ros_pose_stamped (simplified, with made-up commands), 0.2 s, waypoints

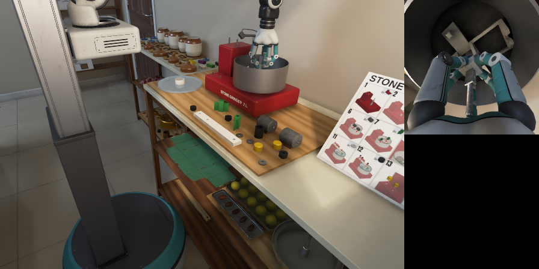R 676 -138 1025, -2 0 -100, 100 -1 -2, 28, tips 0 -23 146, 23 -8 146, 12 18 145, -12 18 145, -22 -8 146. Base. Camera -114 -933 1347, 45 72 -53, 85 -52 0
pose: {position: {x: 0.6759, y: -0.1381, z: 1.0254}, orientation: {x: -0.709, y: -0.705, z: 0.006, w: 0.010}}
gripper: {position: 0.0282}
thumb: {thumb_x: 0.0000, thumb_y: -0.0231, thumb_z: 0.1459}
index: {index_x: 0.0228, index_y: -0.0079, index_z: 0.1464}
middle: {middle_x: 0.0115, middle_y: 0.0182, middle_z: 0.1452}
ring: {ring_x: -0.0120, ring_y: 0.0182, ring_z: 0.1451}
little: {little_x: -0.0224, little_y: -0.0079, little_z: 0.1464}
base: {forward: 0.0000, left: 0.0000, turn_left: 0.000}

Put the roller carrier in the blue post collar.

pose: {position: {x: 0.6756, y: -0.1378, z: 1.0238}, orientation: {x: -0.709, y: -0.705, z: 0.006, w: 0.010}}
gripper: {position: 0.0145}
thumb: {thumb_x: 0.0000, thumb_y: -0.0221, thumb_z: 0.1459}
index: {index_x: 0.0218, index_y: -0.0079, index_z: 0.1464}
middle: {middle_x: 0.0115, middle_y: 0.0172, middle_z: 0.1452}
ring: {ring_x: -0.0120, ring_y: 0.0172, ring_z: 0.1451}
little: {little_x: -0.0214, little_y: -0.0079, little_z: 0.1464}
base: {forward: 0.0000, left: -0.0002, turn_left: 0.000}
